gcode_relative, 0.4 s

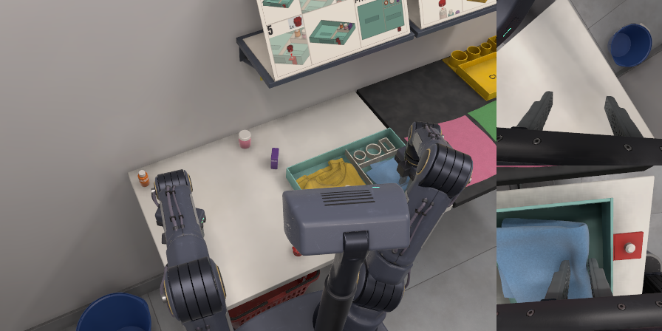R 322 -509 36, -1 0 -100, -100 1 1, 24. L 372 165 152, 0 0 -100, 65 76 0, 70. Base. Camera -293 269 1274, 57 -24 -79, -42 -91 -2

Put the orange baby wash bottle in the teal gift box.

T1 G91 G1 X-0.4 Y-0.6 Z19.0
